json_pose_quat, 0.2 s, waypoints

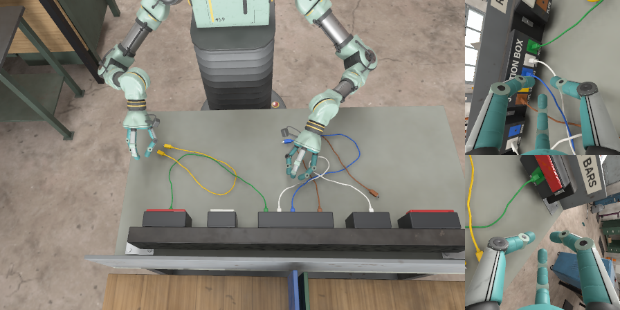R 596 -309 995, 77 -4 -63, 27 -88 39, 29, tips 0 -23 147, 19 11 147, -20 11 147. L 649 213 939, 79 -39 -48, -60 -64 -47, 30, tips 0 23 147, 20 -12 147, -20 -11 147. Base. Camera 1067 91 1988, -42 -8 -90, -2 100 -7
{"right": {"position": [0.596, -0.309, 0.995], "rotation": [0.121, 0.878, 0.213, 0.412], "gripper": 0.029, "thumb": [0.000, -0.023, 0.147], "index": [0.019, 0.011, 0.147], "middle": [-0.020, 0.011, 0.147]}, "left": {"position": [0.649, 0.213, 0.939], "rotation": [0.028, -0.748, 0.423, -0.511], "gripper": 0.030, "thumb": [0.000, 0.023, 0.147], "index": [0.020, -0.012, 0.147], "middle": [-0.020, -0.011, 0.147]}, "base": [0.000, 0.000, 0.000]}

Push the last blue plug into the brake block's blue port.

{"right": {"position": [0.596, -0.310, 0.995], "rotation": [0.124, 0.876, 0.211, 0.417], "thumb": [0.000, -0.022, 0.147], "index": [0.020, 0.012, 0.147], "middle": [-0.020, 0.012, 0.147]}, "left": {"position": [0.559, 0.230, 0.929], "rotation": [-0.091, -0.639, 0.600, -0.473], "gripper": 0.032, "thumb": [0.000, 0.024, 0.147], "middle": [-0.021, -0.012, 0.147]}}
